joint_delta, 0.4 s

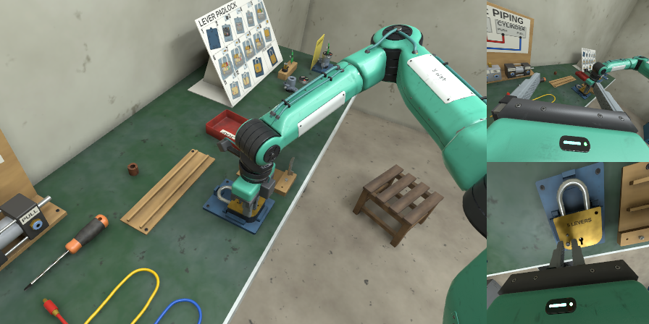R joints 99 73 -116 122 83 -74 -111, 454 -371 49, -1 0 -100, -33 -94 1, 15. L joints 26 16 -7 133 -109 69 -5, 506 68 316, 42 -90 -7, -89 -43 15, 110. Torso joints 589. Base. Camera 410 115 675, 10 -71 -70, -97 -21 7

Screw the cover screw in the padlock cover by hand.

R505500493501500502020500 L499500500500500499499500 T501 B500500500
